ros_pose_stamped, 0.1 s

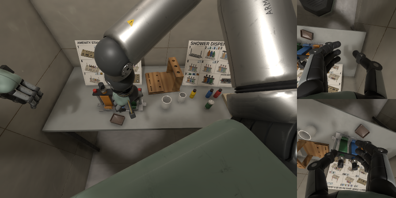R 418 -76 227, 28 -7 -96, 3 100 -6, 46, tips 0 -33 145, 23 31 147, 0 31 147, -23 31 147. L 555 283 284, 1 0 -100, 40 92 1, 30, tips 0 25 145, 23 -23 147, 0 -23 147, -23 -23 147. Base. Head -26 55. Camera 120 -30 666, 52 -25 -82, -43 -90 0
right_pose: {position: {x: 0.4180, y: -0.0760, z: 0.2272}, orientation: {x: 0.012, y: 0.989, z: -0.033, w: 0.140}}
right_gripper: {position: 0.0461}
right_thumb: {thumb_x: 0.0000, thumb_y: -0.0329, thumb_z: 0.1449}
right_index: {index_x: 0.0230, index_y: 0.0308, index_z: 0.1469}
right_middle: {middle_x: 0.0000, middle_y: 0.0309, middle_z: 0.1470}
right_ring: {ring_x: -0.0230, ring_y: 0.0305, ring_z: 0.1471}
left_pose: {position: {x: 0.5553, y: 0.2834, z: 0.2836}, orientation: {x: 0.205, y: 0.979, z: 0.002, w: 0.003}}
left_gripper: {position: 0.0303}
left_thumb: {thumb_x: 0.0000, thumb_y: 0.0253, thumb_z: 0.1453}
left_index: {index_x: 0.0230, index_y: -0.0232, index_z: 0.1469}
left_middle: {middle_x: 0.0000, middle_y: -0.0227, middle_z: 0.1469}
left_ring: {ring_x: -0.0230, ring_y: -0.0229, ring_z: 0.1468}
base: {forward: 0.0000, left: 0.0000, turn_left: 0.000}
head: {pan: -0.446, tilt: 0.959}

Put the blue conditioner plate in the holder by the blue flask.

right_pose: {position: {x: 0.4101, y: -0.0845, z: 0.2456}, orientation: {x: 0.012, y: 0.990, z: -0.035, w: 0.137}}
right_gripper: {position: 0.0465}
right_thumb: {thumb_x: 0.0000, thumb_y: -0.0330, thumb_z: 0.1450}
right_index: {index_x: 0.0230, index_y: 0.0311, index_z: 0.1469}
right_middle: {middle_x: 0.0000, middle_y: 0.0312, middle_z: 0.1470}
right_ring: {ring_x: -0.0230, ring_y: 0.0306, ring_z: 0.1471}
left_pose: {position: {x: 0.5552, y: 0.2834, z: 0.2836}, orientation: {x: 0.205, y: 0.979, z: 0.002, w: 0.003}}
left_gripper: {position: 0.0299}
left_thumb: {thumb_x: 0.0000, thumb_y: 0.0254, thumb_z: 0.1452}
left_index: {index_x: 0.0230, index_y: -0.0229, index_z: 0.1471}
left_middle: {middle_x: 0.0000, middle_y: -0.0234, middle_z: 0.1471}
left_ring: {ring_x: -0.0230, ring_y: -0.0225, ring_z: 0.1472}
